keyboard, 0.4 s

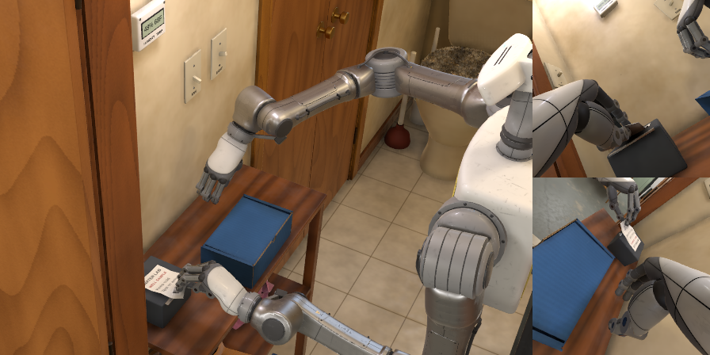R -43 1290 1556, -18 95 24, -50 12 -86, 40, tips 14 23 134, 25 79 135, 6 79 136, -12 79 132. L -98 1324 1280, -75 53 39, 48 85 -24, 0, tips 18 -44 133, 24 -55 135, 7 -58 134, -11 -55 131. Base. Camera 1426, 3 62 78, 100 -5 0

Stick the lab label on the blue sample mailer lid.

R> x1 L> d5 r53 w6
